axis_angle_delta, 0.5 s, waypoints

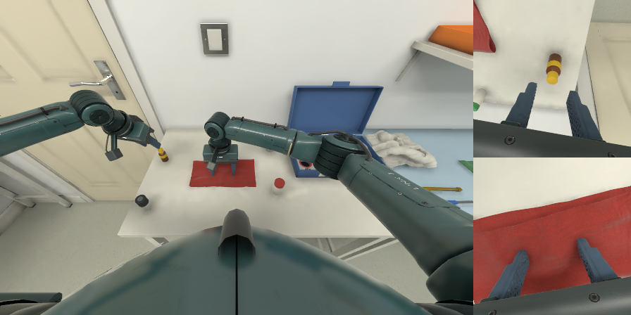R 468 52 14, -1 0 -100, -2 100 0, 65. L 511 297 114, 42 -10 -90, 22 98 -1, 41. Base. Head 0 48. Camera 108 0 492, 67 0 -74, 0 -100 0

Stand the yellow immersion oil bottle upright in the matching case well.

right position: 0.0 0.0 -0.3; rotation: 0.88 0.47 -0.06 0.7; gripper: 5.5
left position: 0.0 0.0 0.0
base: 0.0 0.0 0.0
head: -0.1 -0.1
